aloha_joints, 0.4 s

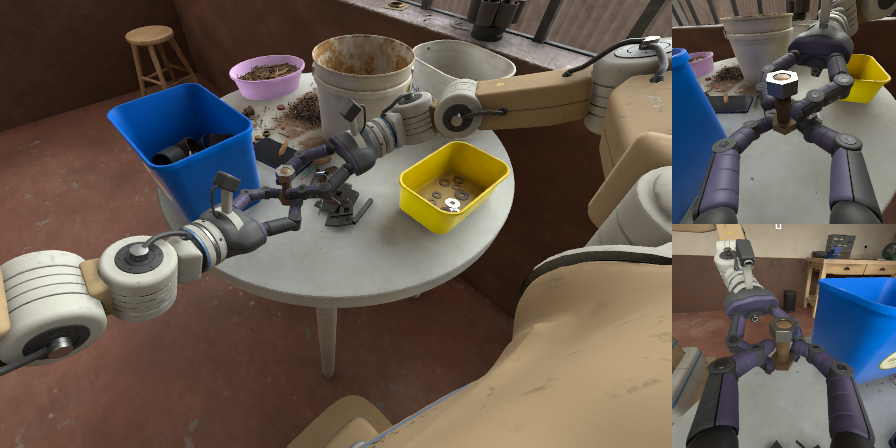R joints 91 75 -107 103 -4 45 158, 429 -232 123, 22 95 -22, 97 -23 -1, 18, tips 0 -18 146, 0 17 146. L joints 100 -5 -121 87 11 -18 -170, 428 -222 99, 28 -91 -31, -96 -29 -1, 20, tips 0 19 145, 0 -17 145. Torso joints 304. Camera 108 -53 449, 49 -42 -76, -65 -76 0
[1.742, -0.089, -2.116, 1.527, 0.189, -0.307, -2.960, 0.16, 0.000, 0.019, 0.145, 0.000, -0.017, 0.145, 1.597, 1.304, -1.867, 1.804, -0.073, 0.792, 2.755, 0.14, 0.000, -0.018, 0.146, 0.000, 0.017, 0.146, 0.304]

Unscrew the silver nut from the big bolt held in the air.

[1.743, -0.088, -2.116, 1.528, 0.190, -0.307, -2.960, 0.04, 0.000, -0.003, 0.135, 0.000, 0.013, 0.129, 1.637, 1.303, -1.869, 1.810, -0.136, 0.782, 2.736, 0.27, 0.000, -0.029, 0.146, 0.000, 0.029, 0.147, 0.304]
